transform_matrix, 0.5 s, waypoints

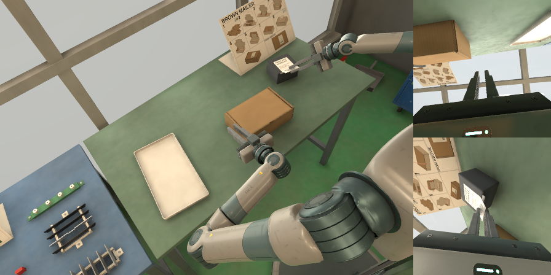R 749 -302 942, 60 49 -63, -76 11 -64, 12. L 582 149 1002, 96 3 -26, -3 100 -2, 16. Base. Camera 21 477 1869, 55 -21 -81, -51 -85 -13
right matrix: 0.249 -0.761 0.600 0.749 -0.863 0.106 0.493 -0.302 -0.439 -0.640 -0.630 0.942; gripper: 0.012
left matrix: -0.261 -0.033 0.965 0.582 -0.025 0.999 0.027 0.149 -0.965 -0.017 -0.262 1.002; gripper: 0.016
base: 0.000 0.000 0.000

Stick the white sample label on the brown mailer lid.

right matrix: 0.249 -0.761 0.599 0.749 -0.863 0.107 0.494 -0.303 -0.440 -0.640 -0.630 0.955; gripper: 0.000
left matrix: -0.260 -0.033 0.965 0.581 -0.026 0.999 0.027 0.149 -0.965 -0.018 -0.261 1.002
